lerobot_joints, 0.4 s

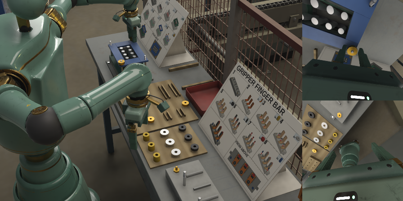R joints 121 49 -105 104 -110 109 -152, 472 -246 219, -1 -1 -100, -17 -98 1, 110. L joints 129 99 -120 104 122 -112 -105, 345 550 116, 1 0 -100, -52 85 -1, 37. Torso joints 328. Base. Camera 606 -1144 1041, -8 79 -61, 100 9 -2
{"right_j1.pos": 120.8, "right_j2.pos": 48.8, "right_j3.pos": -105.0, "right_j4.pos": 104.0, "right_j5.pos": -109.5, "right_j6.pos": 109.1, "right_j7.pos": -152.1, "right_grip.pos": 100, "left_j1.pos": 128.8, "left_j2.pos": 99.1, "left_j3.pos": -119.9, "left_j4.pos": 104.5, "left_j5.pos": 122.2, "left_j6.pos": -111.9, "left_j7.pos": -105.4, "left_grip.pos": 33, "t1.pos": 328.4, "forward.pos": 0.0, "left.pos": 0.0, "turn_left.pos": 0.0}

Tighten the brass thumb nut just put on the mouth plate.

{"right_j1.pos": 120.7, "right_j2.pos": 48.8, "right_j3.pos": -105.0, "right_j4.pos": 104.0, "right_j5.pos": -109.5, "right_j6.pos": 109.0, "right_j7.pos": -152.0, "right_grip.pos": 100, "left_j1.pos": 127.0, "left_j2.pos": 98.7, "left_j3.pos": -118.5, "left_j4.pos": 103.9, "left_j5.pos": 122.5, "left_j6.pos": -111.2, "left_j7.pos": -52.6, "left_grip.pos": 33, "t1.pos": 329.3, "forward.pos": 0.0, "left.pos": 0.0, "turn_left.pos": 0.0}
